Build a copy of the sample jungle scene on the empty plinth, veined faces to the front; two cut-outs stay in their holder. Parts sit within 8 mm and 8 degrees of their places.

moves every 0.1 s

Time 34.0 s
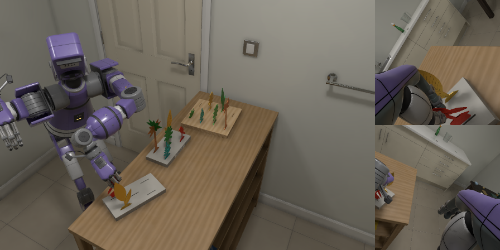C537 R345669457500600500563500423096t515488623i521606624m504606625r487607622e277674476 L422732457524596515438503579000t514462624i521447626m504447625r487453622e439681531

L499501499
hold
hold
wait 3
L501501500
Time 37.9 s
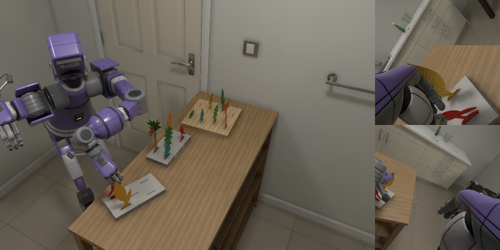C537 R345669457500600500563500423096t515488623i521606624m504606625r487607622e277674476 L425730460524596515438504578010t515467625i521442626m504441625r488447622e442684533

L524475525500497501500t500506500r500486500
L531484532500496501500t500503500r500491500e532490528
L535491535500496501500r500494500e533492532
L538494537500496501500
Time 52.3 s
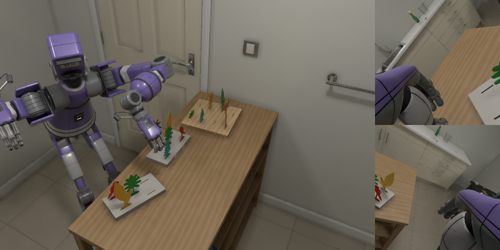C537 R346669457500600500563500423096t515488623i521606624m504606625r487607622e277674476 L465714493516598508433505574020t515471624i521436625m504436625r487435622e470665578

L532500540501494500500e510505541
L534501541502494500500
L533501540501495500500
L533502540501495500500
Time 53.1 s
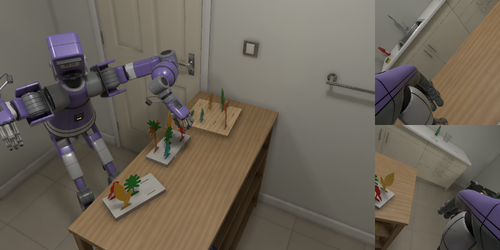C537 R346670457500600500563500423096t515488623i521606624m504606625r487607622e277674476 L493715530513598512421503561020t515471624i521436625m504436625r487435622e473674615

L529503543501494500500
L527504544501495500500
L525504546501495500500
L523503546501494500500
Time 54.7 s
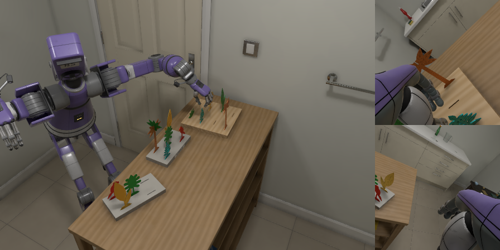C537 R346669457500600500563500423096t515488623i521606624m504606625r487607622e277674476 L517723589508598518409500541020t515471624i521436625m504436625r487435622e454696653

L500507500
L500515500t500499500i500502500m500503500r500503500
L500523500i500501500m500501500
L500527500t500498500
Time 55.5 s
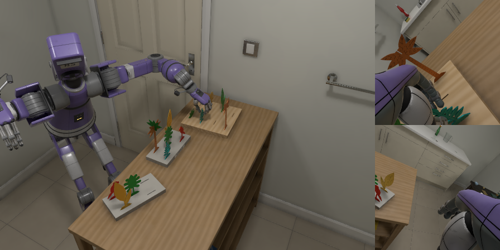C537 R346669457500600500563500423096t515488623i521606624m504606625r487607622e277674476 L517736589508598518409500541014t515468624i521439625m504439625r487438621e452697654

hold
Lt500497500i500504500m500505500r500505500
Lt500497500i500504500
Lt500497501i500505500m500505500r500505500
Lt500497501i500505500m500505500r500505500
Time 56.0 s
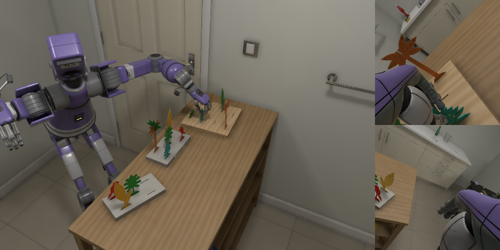C537 R346669457500600500563500423096t515488623i521606624m504606625r487607622e277674476 L517736589508598518409500541006t515465625i521444625m504445626r487444622e452697654

Lt500496500i500505500m500505500r500505500
Lt500494500i500505500m500504500r500505500
L500499500t500494500
L500497500t500497499i500501499m500501499r500505500
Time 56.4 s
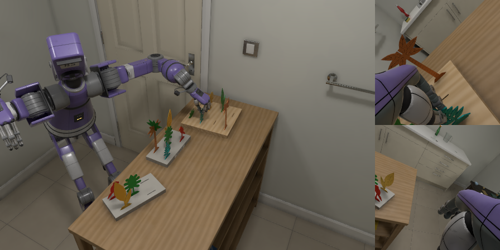C537 R346669457500600500563500423096t515488623i521606624m504606625r487607622e277674476 L517736589508598518409500541000t515462626i521447626m504448626r487449622e452697654

L500492500i500501499m500502498
L500487500
L500486500
L500487500
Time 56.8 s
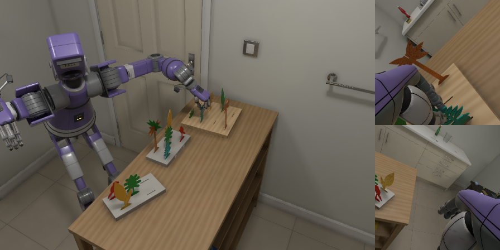C537 R346669457500600500563500423096t515488623i521606624m504606625r487607622e277674476 L517730589508598518409500541000t515462625i521447625m504448625r487453622e453696654

L500492499
L500497500m500501500
L500499500
hold
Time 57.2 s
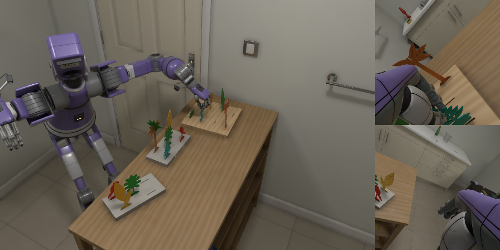C537 R346669457500600500563500423096t515488623i521606624m504606625r487607622e277674476 L517729589508598518409500541000t515462625i521447625m504448626r487453622e453696654

hold
L496500493500501500500
L491499483500502500500
L486499470500504500500
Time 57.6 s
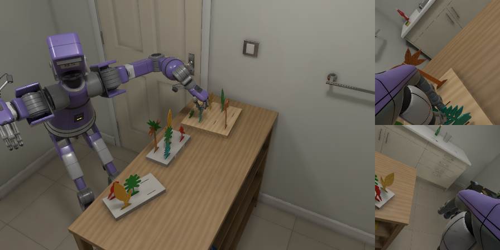C537 R346669457500600500563500423096t515488623i521606624m504606625r487607622e277674476 L515729584509598518410500543000t515462625i521447625m504448626r487453622e454695652

L482499460500505499500
L481499453500506500500
L482500449500506500500
L484500448499506500500
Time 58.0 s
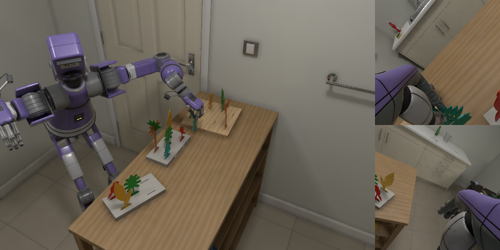C537 R346669457500600500563500423096t515488623i521606624m504606625r487607622e277674476 L507728562511598517414501551000t515462625i521447625m504448626r487453622e463690642

Re500500500 L485500447499507500500e521481463
L486500447500507500500
L487499448500506500500
L487501447499506500500
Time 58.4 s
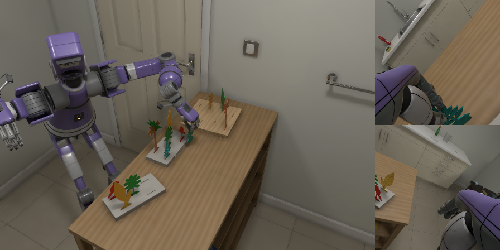C537 R346669457500600500563500423096t515488623i521606624m504606625r487607622e277674476 L501728539512598516419500559000t515462625i521447625m504448626r487453622e472682624

L487499447499506499500
L486499448499506500500e507485453
L484500448499507500500
L481499449499507499500
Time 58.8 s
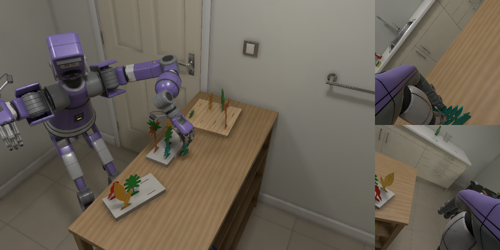C537 R346669457500600500563500423096t515488623i521606624m504606625r487607622e277674476 L495728515514598514426501567000t515462625i521447625m504448626r487453622e475676603

L477500451499506500500
L471500454499506500500
L467500458500507499500e493493459
L462500462500507499500e491492461
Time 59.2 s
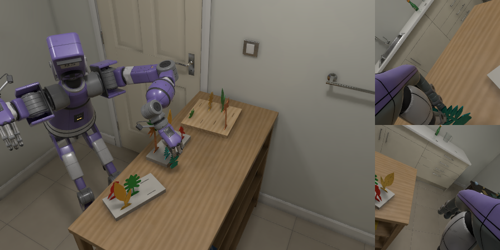C537 R346669457500600500563500423096t515488623i521606624m504606625r487607622e277674476 L481728495516598513433501574000t515462625i521447625m504448626r487453622e474674584

L459499467499506500500e490494465
L455501472499505500500
L453502475499505500500
L454503479499505500500
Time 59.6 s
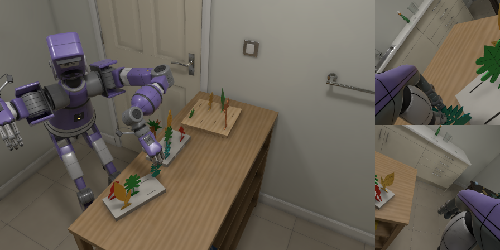C537 R346669457500600500563500423096t515488623i521606624m504606625r487607622e277674476 L461729483517598510439502579000t515462625i521447625m504448626r487453622e469672568

L461504485500505500500e488498476
L473504491
L485502495
L494501498
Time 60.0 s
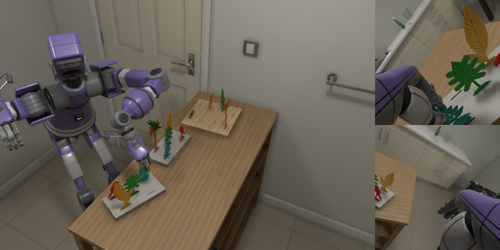C537 R345669457500600500563500423096t515488623i521606624m504606625r487607622e277674476 L451730479517598510441502581000t515462625i521447625m504448626r487453622e465672561

L499501499500501500500
hold
L500500500
hold
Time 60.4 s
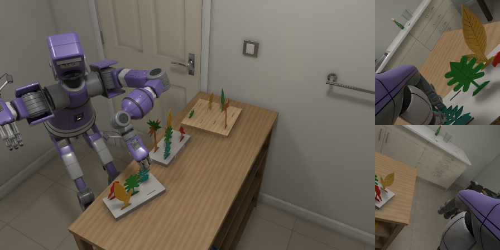C537 R346669457500600500563500423096t515488623i521606624m504606625r487607622e277674476 L451731479517598510442502582000t515462625i521447625m504448626r487453622e465672560

hold
L500501500
L500502501
L500503501
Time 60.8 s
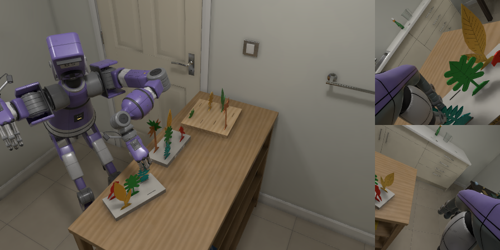C537 R346669457500600500563500423096t515488623i521606624m504606625r487607622e277674476 L451731479517598510442502582000t515462625i521447625m504448626r487453622e465672560

L500503500
L500504500
L500504500
hold
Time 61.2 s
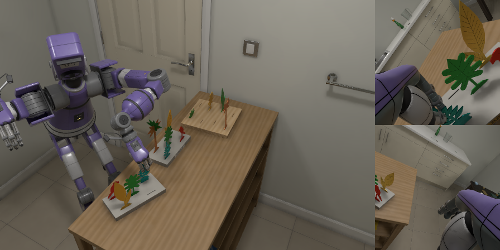C537 R346669457500600500563500423096t515488623i521606624m504606625r487607622e277674476 L451733479517598510442502582000t515462625i521447625m504448626r487453622e465673560

L500501500
hold
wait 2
L500502500
L500504500t501497499
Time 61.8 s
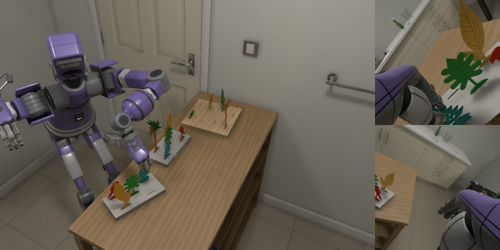C537 R346669457500600500563500423096t515488623i521606624m504606625r487607622e277674476 L451733479517598510442502582000t515462625i521447625m504448626r487453622e465674560

L500505500
L500506500
L500506500
L500505500
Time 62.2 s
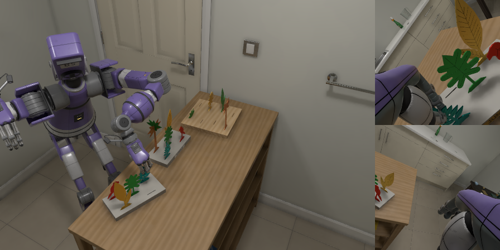C537 R346669457500600500563500423096t515488623i521606624m504606625r487607622e277674476 L451736479517598510442502582000t516462624i521447626m504448626r487453622e465675560

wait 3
Lt500499500
L500499500t500499500i500501500m500501500
Lt500501500i500499500m500499500r500499500
L500498501t500502500i500498500m500498500r500498500
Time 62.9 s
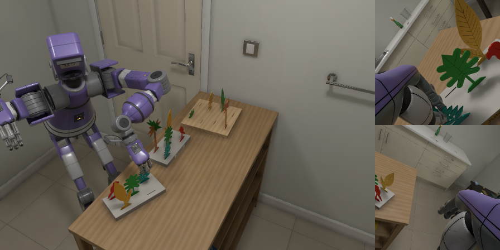C537 R346669457500600500563500423096t515488623i521606624m504606625r487607622e277674476 L451736479517598510442502582000t515463625i521447626m504448626r487453622e465675560

L502493502t500502500i500497500m500497500r500497500
L505486505500499500500t500503500i500496500m500496500r500496500
L513480513500498500500t500508500i500491500m500490500r500490500e505487516
L522477520500497500500t500506500i500492500m500491500r500484501
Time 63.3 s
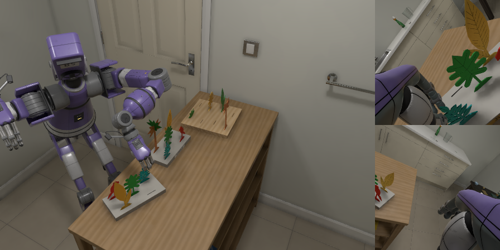C537 R346670457500600500563500423096t515488623i521606624m504606625r487607622e277674476 L454730482517598510441502581010t515467625i521442625m504442626r487447622e467672564

L529480528500495500500r500488500
L534485533500494500500
L537488535501494500500e512497541
L537489535501495500500e509497540
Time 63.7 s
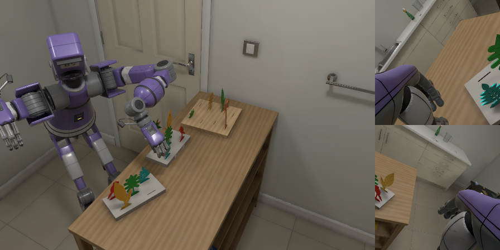C537 R346669457500600500563500423096t515488623i521606624m504606625r487607622e277674476 L468723496517598511435502576020t515471625i521436626m504436626r487435622e472670580

L537489535501494500500e507499540
L537490535501494501500
L537490535500494501500
L538489536500494500500
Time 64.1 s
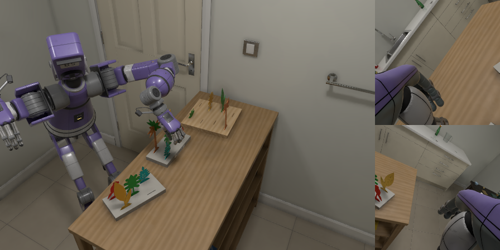C537 R346669457500600500563500423096t515488623i521606624m504606625r487607622e277674476 L484718511514598513428501570020t515471625i521436626m504436626r487435622e474671597

L538489536501494500500e499503534
L538488535501494500500e498504533
L537489535500494500500e497505529
L538489536500494500500
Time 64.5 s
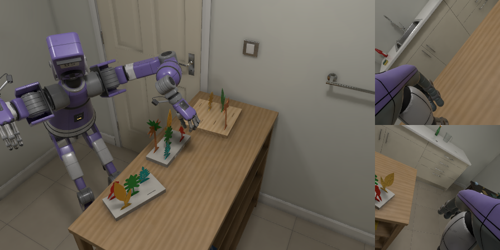C537 R346669457500600500563500423096t515488623i521606624m504606625r487607622e277674476 L500713527513598514422501563020t515471625i521436626m504436626r487435622e474673612

L538489536501494500500
L537489535501495499500
L537490535500495499500
L538489536500494500500
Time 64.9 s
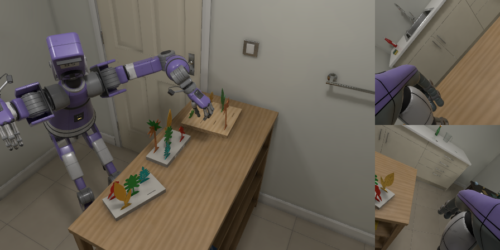C537 R346669457500600500563500423096t515488623i521606624m504606625r487607622e277674476 L517709543512598516418501557020t515471625i521436626m504436626r487435622e472677621

L538489536500494500500
L537489535501494500500
L537490535501494500500
L537492535500494500500
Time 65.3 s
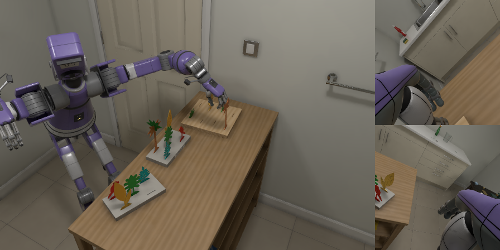C537 R346669457500600500563500423096t515488623i521606624m504606625r487607622e277674476 L534704559509598517413500549020t515471625i521436626m504436626r487435622e471678625

L535496534500494499500
L533500531500495499500
L525502523500496499500
L516503515
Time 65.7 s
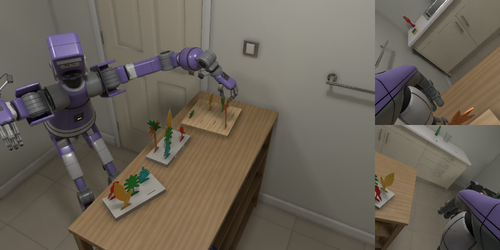C537 R346669457500600500563500423096t515488623i521606624m504606625r487607622e277674476 L547703572508598517409500542020t515471625i521436626m504436626r487435622e471679625

L507502507501499500500
L502501502
hold
hold
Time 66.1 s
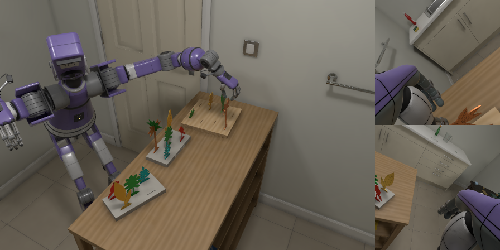C537 R346669457500600500563500423096t515488623i521606624m504606625r487607622e277674476 L549704574508598518409500541020t515471625i521436626m504436626r487435622e471679624

L500508500
L500517500t500496500i500503500m500503500r500503500
L500527500t500494499i500503499m500502499
L500532501t500497500i500502500m500503500e497508509
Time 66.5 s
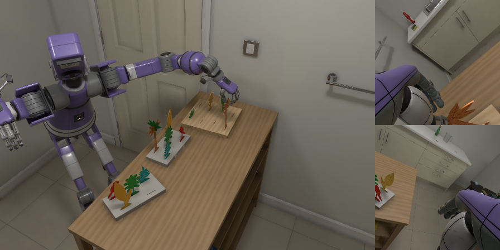C537 R346669457500600500563500423096t515488623i521606624m504606625r487607622e277674476 L549713574508598518409500541013t515467624i521439625m504438625r487438622e471681626

L500526500r500501500e498505506
L500516500e498502504
L499508500
hold
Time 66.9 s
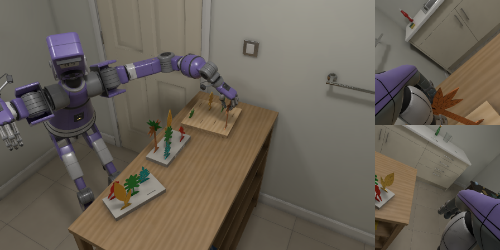C537 R346669457500600500563500423096t515488623i521606624m504606625r487607622e277674476 L549719574508598518409500541013t515467625i521439626m504439626r487438622e470683628

L500500500
Lt500496500i500504500m500504500r500503500
Lt500494500i500506500m500506500r500505500
Lt500494500i500506500m500506500r500505500
Lt500494500i500506500m500506500r500505500
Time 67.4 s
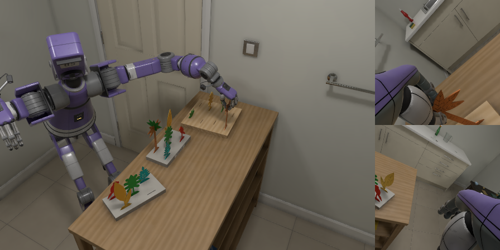C537 R346669457500600500563500423096t515488623i521606624m504606625r487607622e277674476 L549719574508598518409500541003t515462625i521444626m504445626r487443622e470683628

L500499500t500498499i500503499m500501499r500507500
L500497500t500495498i499503499m500502499r500508500
L500495500
L500490500t500493498i500503499m500503499r501502499
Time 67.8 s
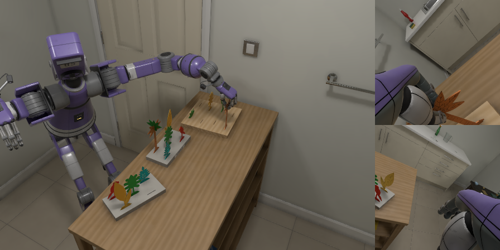C537 R346669457500600500563500423096t515488623i521606624m504606625r487607622e277674476 L549718574508598518409500541000t515461625i521447625m504447625r487448623e470682628

L500485500r501503499
L500486500t500494498
L500489500i500502500m500501500r500502499
L500494500i499503499
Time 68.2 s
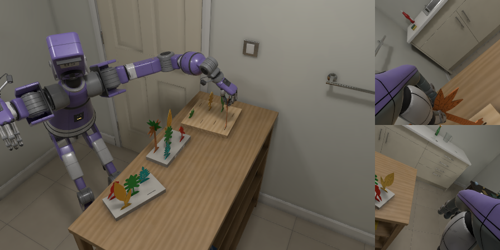C537 R346669457500600500563500423096t515488623i521606624m504606625r487607622e277674476 L549712574508598518409500541000t515461624i522446626m504448625r487450622e471681627

hold
hold
L495500494500501500500
L489499486500502499500
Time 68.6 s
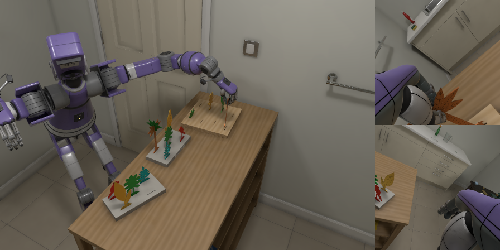C537 R346669457500600500563500423096t515488623i521606624m504606625r487607622e277674476 L548712574508598518409500542000t515461624i521446626m504448625r487450622e471681626

L480498475500504499500
L473498467499505500500
L468499462499506500500
L467500460500507500500
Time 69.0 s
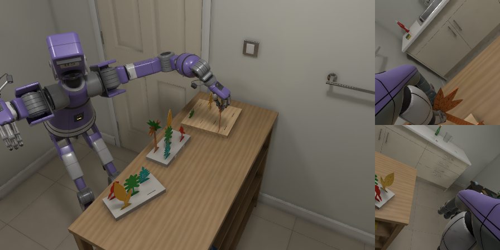C537 R346669457500600500563500423096t515488623i521606624m504606625r487607622e277674476 L538711560511598517412501548000t515461624i521446626m504448625r487450622e471681625

L466500459500507500500e503492488
L467500459499506500500
L466499458499507501500
L467500460499507501500
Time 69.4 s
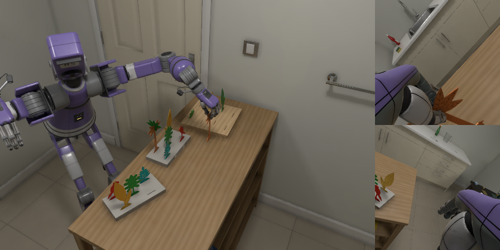C537 R346669457500600500563500423096t515488623i521606624m504606625r487607622e277674476 L523711542513598515418502557000t515461624i521446626m504448625r487450622e473678619

L466500459499507500500
L467500460500506500500e503491477
L466500460500506500500e502488474
L466500459499507500500
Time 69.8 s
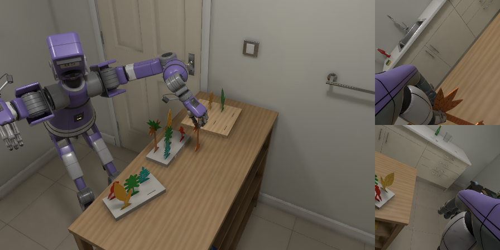C537 R346669457500600500563500423096t515488623i521606624m504606625r487607622e277674476 L508711524514598513424502565000t515461624i521446626m504448625r487450622e474674608

L467500459499507500500
L467500459499507500500t500495499i500503499m500502499
L467500459499507500500e498493468
L467500460499507500500e496492466
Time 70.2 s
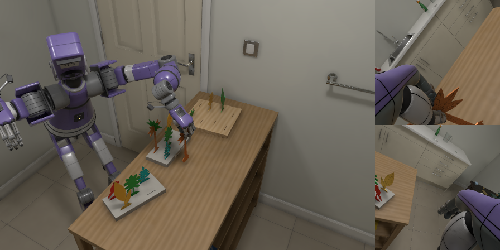C537 R346669457500600500563500423096t515488623i521606624m504606625r487607622e277674476 L495711508516598511430503572000t515461625i521446626m504448625r487450622e474671594

L466499459499507500500e494493464
L467500460499506500500e492494464
L467500460499506500500
L466500459499507500500
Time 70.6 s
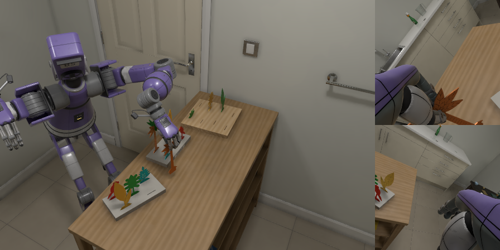C537 R346669457500600500563500423096t515488623i521606624m504606625r487607622e277674476 L479711487517598508439504579000t515461625i521446626m504448625r487450622e471669577

L467501460499507500500
L467501460499507500500e484498464
L470503463499506500500e483498467
L474504469499505500500e484500471
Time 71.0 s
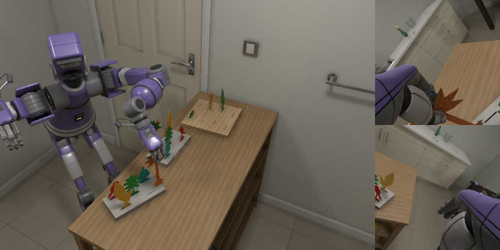C537 R346669457500600500563500423096t515488623i521606624m504606625r487607622e277674476 L465712470517598506447504585000t515461625i521446626m504448625r487450622e464668561

L482504479499504500500
L490503488
hold
L499500499
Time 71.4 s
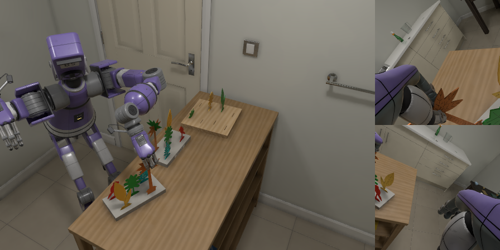C537 R346669457500600500563500423096t515488623i521606624m504606625r487607622e277674476 L459713463517598504450505586000t515461625i521446626m504448625r487450622e461669555

hold
hold
hold
L500501501
hold
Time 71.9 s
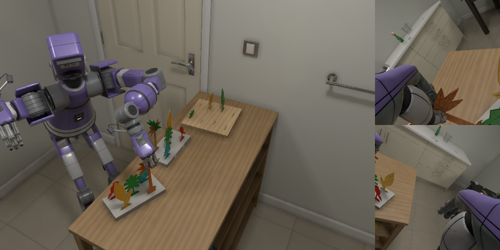C537 R346669457500600500563500423096t515488623i521606624m504606625r487607622e277674476 L459713464517598504450505586000t515461625i521446626m504448625r487450622e461669555

L499502501
L498502502
L499502502
L500502501
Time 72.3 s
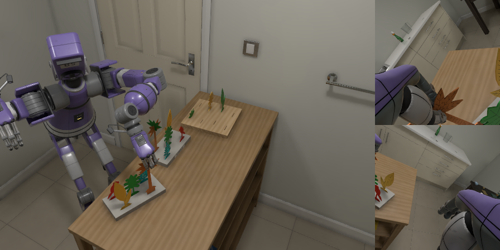C537 R346669457500600500563500423096t515488623i521606624m504606625r487607622e277674476 L459714464517598504450505586000t515461625i521446626m504448625r487450622e461669556

L500501501
hold
hold
hold
L499500500
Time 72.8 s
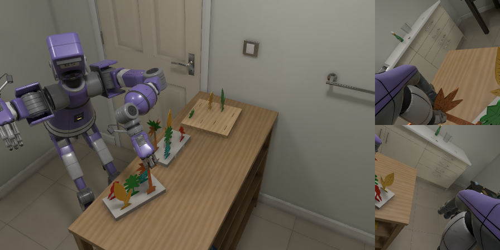C537 R346669457500600500563500423096t515488623i521606624m504606625r487607622e277674476 L459714464517598504450505586000t515461625i521446626m504448625r487450622e461670556

hold
L499502500
L499504500
hold
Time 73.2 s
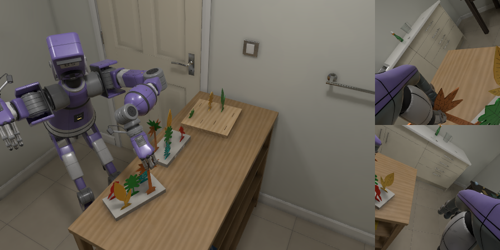C537 R346669457500600500563500423096t515488623i521606624m504606625r487607622e277674476 L458715464517598504450505586000t515461625i521446626m504448625r487450622e462670556

hold
hold
L500501500
L500503500
L501505499
